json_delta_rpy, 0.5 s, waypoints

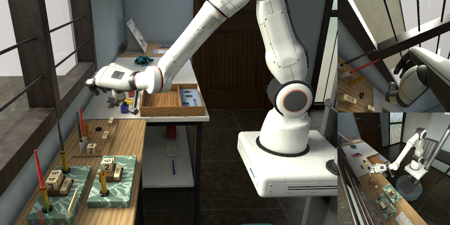R 688 -201 192, 36 -64 -68, 84 -9 53, 16, tips 25 40 154, 25 93 156, 9 62 105, -14 57 93, -30 55 85. Base. Camera 458 903 592, -2 -92 -39, -100 2 -1

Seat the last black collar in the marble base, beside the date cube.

{"arm": {"position": {"x": 29.5, "y": -55.7, "z": -21.8}, "rotation": {"roll": 19.0, "pitch": 1.6, "yaw": -27.4}, "thumb": {"thumb_x": 0.1, "thumb_y": -0.5, "thumb_z": 0.0}, "index": {"index_x": 0.0, "index_y": 0.3, "index_z": 0.0}, "middle": {"middle_x": -0.1, "middle_y": 0.1, "middle_z": 0.4}, "ring": {"ring_x": -0.1, "ring_y": 0.3, "ring_z": 0.1}, "little": {"little_x": 0.5, "little_y": -0.7, "little_z": -0.2}}}
